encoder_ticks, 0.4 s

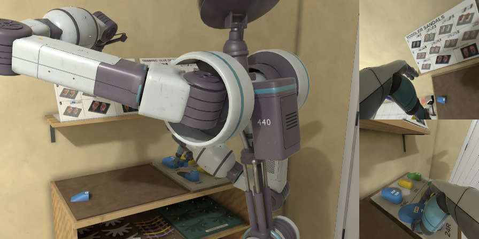R joints 11 18 -5 122 -24 -104 103, 557 -390 104, 47 -4 -88, -10 -99 -1, 32, tips 22 21 153, 22 92 155, 9 55 79. L joints 118 41 -89 113 73 -86 73, 648 67 520, 0 0 -100, -100 0 0, 119, tips 22 14 152, 30 -130 154, 6 -130 154. Torso joints 558. Camera -485 877 688, 63 -75 -22, -77 -64 0
2171,2257,1995,3439,1777,861,3219,32,22,21,153,22,92,155,9,55,79,3395,2513,1040,3335,2884,1071,2875,119,22,14,152,30,-130,154,6,-130,154,558

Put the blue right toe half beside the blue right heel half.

2190,2191,2040,3374,1676,825,3262,17,24,46,148,26,67,149,9,55,79,3395,2512,1040,3335,2884,1071,2876,119,22,14,152,30,-130,154,6,-130,154,558
